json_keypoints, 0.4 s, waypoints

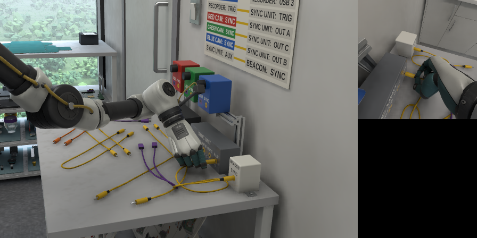R 502 -522 20, 35 -27 -90, -76 -64 -10, 0, tips 16 39 106, 19 53 108, 6 45 63, -10 43 56, -22 42 51. Base. Camera -468 -888 494, 87 39 -31, 42 -91 3
{"arm": {"points": [459.4, -489.7, 127.1, 509.4, -515.9, 20.7, 494.3, -528.8, 18.6], "thumb": [16.2, 38.8, 106.2], "index": [18.9, 52.8, 108.4], "middle": [6.4, 45.1, 63.2], "ring": [-10.1, 42.6, 55.9], "little": [-21.9, 41.9, 50.9]}, "base": [0.0, 0.0, 0.000]}

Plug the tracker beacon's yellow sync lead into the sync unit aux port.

{"arm": {"points": [471.5, -495.7, 131.0, 522.1, -522.2, 25.0, 507.0, -535.1, 22.9], "thumb": [21.5, 62.9, 87.4], "index": [24.9, 28.7, 87.4], "middle": [6.3, 44.7, 62.9], "ring": [-10.2, 42.9, 55.5], "little": [-21.2, 41.1, 51.6]}, "base": [0.1, -0.1, 0.000]}
